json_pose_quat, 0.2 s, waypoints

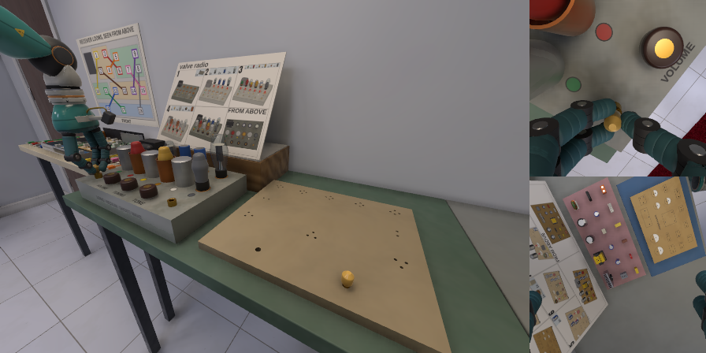R 297 -365 334, 0 1 -100, 0 100 1, 126, tips 0 -75 146, 12 74 147, -12 74 147. L 151 690 69, 1 0 -100, -64 -77 -1, 3, tips 0 10 145, 12 -10 146, -12 -10 146. Base. Head 49 23. Camera 169 70 235, 61 69 -39, 75 -66 0
{"right": {"position": [0.297, -0.365, 0.334], "rotation": [0.000, 0.001, 1.000, 0.003], "gripper": 0.126, "thumb": [0.000, -0.075, 0.146], "index": [0.012, 0.074, 0.147], "middle": [-0.012, 0.074, 0.147]}, "left": {"position": [0.151, 0.690, 0.069], "rotation": [0.001, -0.940, 0.340, -0.006], "gripper": 0.003, "thumb": [0.000, 0.010, 0.145], "index": [0.012, -0.010, 0.146], "middle": [-0.012, -0.010, 0.146]}, "base": [0.000, 0.000, 0.000], "head": [0.849, 0.400]}

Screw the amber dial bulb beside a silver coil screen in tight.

{"left": {"position": [0.150, 0.690, 0.069], "rotation": [0.001, -0.931, 0.365, -0.006], "gripper": 0.000, "thumb": [0.000, -0.001, 0.140], "index": [0.012, -0.001, 0.142], "middle": [-0.012, -0.001, 0.142]}}
